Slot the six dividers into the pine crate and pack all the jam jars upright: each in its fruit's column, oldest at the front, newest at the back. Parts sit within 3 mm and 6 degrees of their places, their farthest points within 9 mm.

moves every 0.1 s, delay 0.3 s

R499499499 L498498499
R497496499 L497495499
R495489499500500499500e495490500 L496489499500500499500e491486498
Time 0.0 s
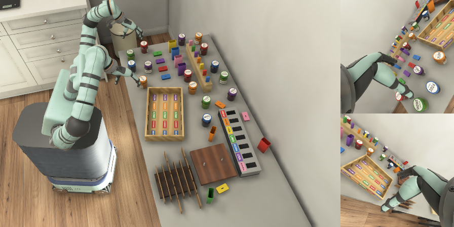C556 R453741456500600500600500498081t513490603i518589604m503590605e409736396 L446763558500600500400500502081t513510603i518411604m503410605e379766596

R494481499e489479499 L495482499e483474497
R493475499e487472500 L493475499e480464495
R495473499500500499500e488471502 L495473499500500499500e479459492
R499471499e489471504 L499472500e480458490
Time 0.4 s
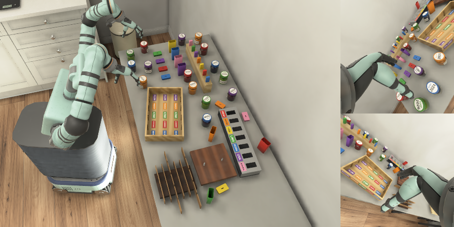C556 R452737456501600500600499498081t513490603i518589604m503590605e406731396 L446759557501600500400501502081t513510603i518411604m503410605e375760595

R502476498e492474503 L500476500e485462492
R502480498e493476501 L500479499e489467494
R500480499e494477501 L500480499e490468494
R499480499e494478501 L499480499e491468494
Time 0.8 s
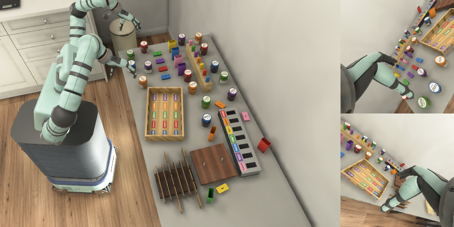C556 R450725456501600499600499498081t513490603i518589604m503590605e400718397 L444747558501600500400501502081t513510603i518411604m503410605e366742591

R499480499e495478501 L499480499e492469494
R500481498e495478501 L499480499e493469495
R500481499e495478501 L500480499e494469494
R501480499e495478503 L500480499500500500500e495469493
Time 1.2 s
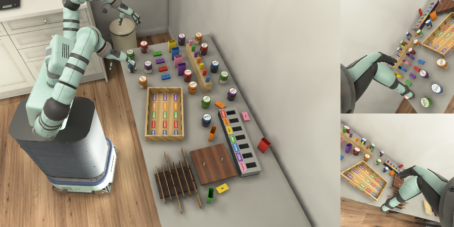C556 R451716456501600499600499498081t513490603i518589604m503590605e396708398 L444739558501600500400501502081t513510603i518411604m503410605e361728588

R501481498e496479503 L501480499e496470493
R501483498500500501500e497480502 L501482498500500500500e497471493
R502487499e498481501 L501487498e497473496
R502494499e499487499 L501494499500500500500e499482498
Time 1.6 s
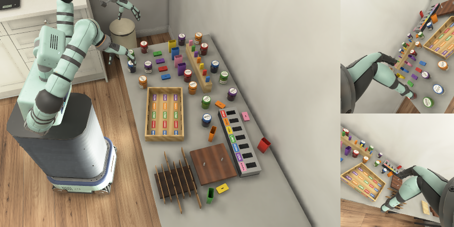C556 R451708456501600499600499498081t513490603i518589604m503590605e393698398 L445730558501600500400501502081t513510603i518411604m503410605e358714585

R501499499501500500500
L500499499
R500498498500500500500 L500498499500500500500
hold
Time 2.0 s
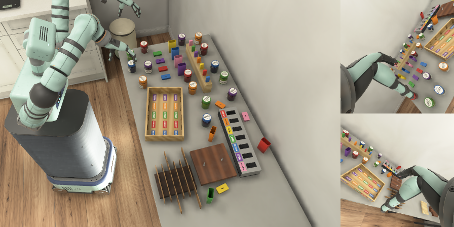C556 R452706456500600500600500498081t513490603i518589604m503590605e393692398 L446728558500600500400500502081t513510603i518411604m503410605e357706584

L497496499
R496497500
R498499502503500500500
R500502505507499502500
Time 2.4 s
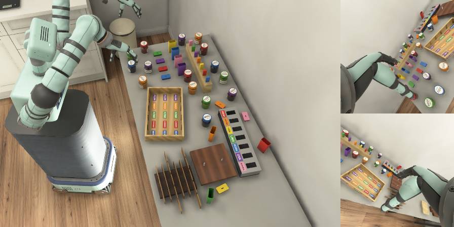C556 R453706456500600500600500498081t513490603i518589604m503590605e393692398 L446728558500600500400500502081t513510603i518411604m503410605e357706584

R501505510511499504500e505505497
R501508515516499506500e506506496
R499508521521499508500e509509493
R497506526526500510500e512512491
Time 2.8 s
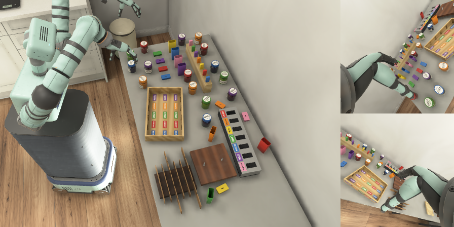C556 R453707459496600509600504499081t513490603i518589604m503590605e394694397 L446728558500600500400500502081t513510603i518411604m503410605e357706584

R496503528532502513500e513514489
R495498530538504518500e514517487
R495490529542506523500e515520486
R497480526546508529500e516522485
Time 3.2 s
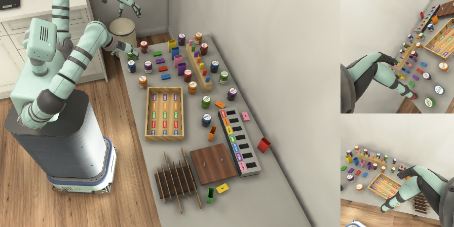C556 R452711472481587545598520503081t513490603i518589604m503590605e399698394 L446727558500600500400500502081t513510603i518411604m503410605e357706584

R501470519550511536500e515524483
R507461508552513543500e514526482
R517456493554514549500e513529480
R530457478554515555500e511530480
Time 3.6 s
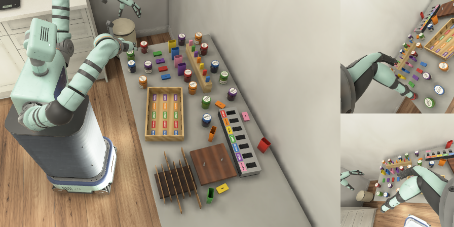C556 R450701485464526589582555516081t513490603i518589604m503590605e405707388 L446727558500600500400500502081t513510603i518411604m503410605e357706584

R543464462555514561500e509531480
R554478447556513565500
R561496436556512568500
R561517430555511568500
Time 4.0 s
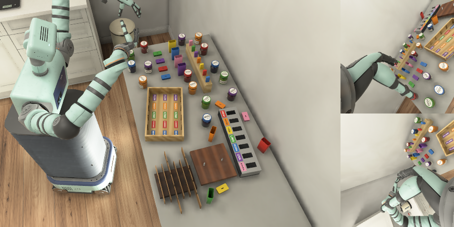C556 R465681477503437577530575560081t513490603i518589604m503590605e409719379 L446727558500600500400500502081t513510603i518411604m503410605e357706584

R557539428555511568500
R547558432554511567500
R535571438552511564500
R521580446550513561500e496527485
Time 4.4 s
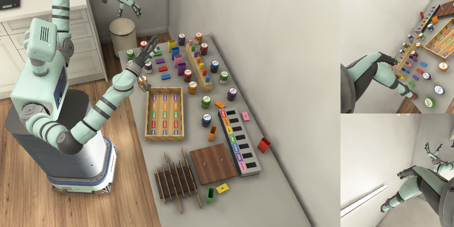C556 R495688447584448514491513599081t513490603i518589604m503590605e410731370 L446727557500600500400500502081t513510603i518411604m503410605e357707584

R507584452545515558500e493528484
R494585454540517554500e490523484
R484581453534520550500e487520484
R476574449528522545500e485518484
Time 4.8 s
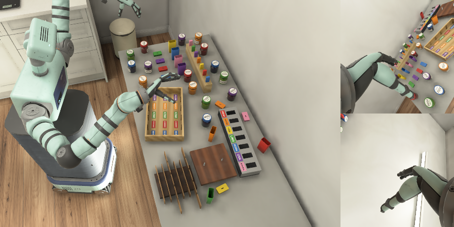C556 R506726422591540490531450581081t513490603i518589604m503590605e407743362 L446727557500600500400500502081t513510603i518411604m503410605e357707584

R471566445520522540500e482515484
R469557443513521534500e481513485
R469545445508519528500e482511487
R471535451504516522500e485507490
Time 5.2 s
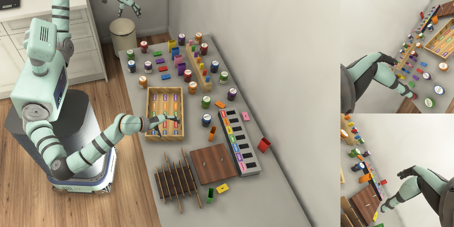C556 R496761399540592498584464541081t513490603i518589604m503590605e399751354 L446727557500600500400500502081t513510603i518411604m503410605e357706584

R475525460502512517500e486505492
R481515472501508512500e493503496
R489508484500505507500
R495501494
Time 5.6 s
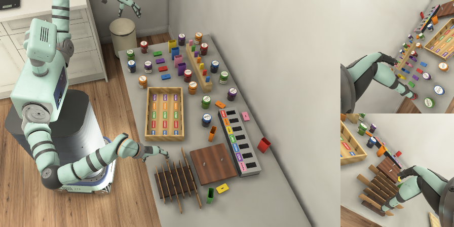C556 R483779378506600500598494517081t513490603i518589604m503590605e391754348 L446727557500600500400500502081t513510603i518411604m503410605e357706584

hold
hold
hold
hold
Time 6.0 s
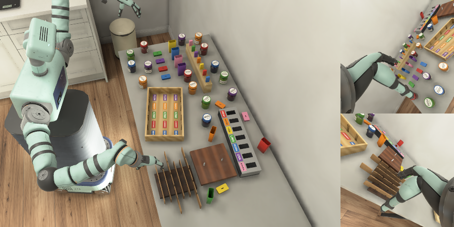C556 R480781374500600500599500512081t513490603i518589604m503590605e389754348 L446727557500600500400500502081t513510603i518411604m503410605e357706584

hold
hold
R498497500
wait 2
R499498501
hold
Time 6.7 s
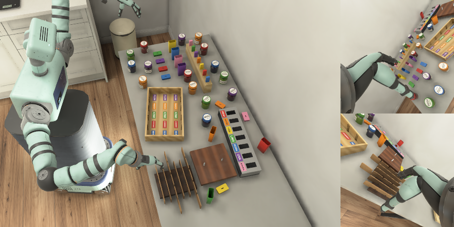C556 R480781374500600500599500512081t513490603i518589604m503590605e389754348 L446727557500600500400500502081t513510603i518411604m503410605e357706584

R499503501t500504501i500496501m500496500
R499514500t500510501i500490501m500490500
R499523500t500511501i500488501m500488500
R499526500t500513500i500488500m500488500
R499522500t500511500i500489500m500488500
R499511500t500511500i500489500m500488500
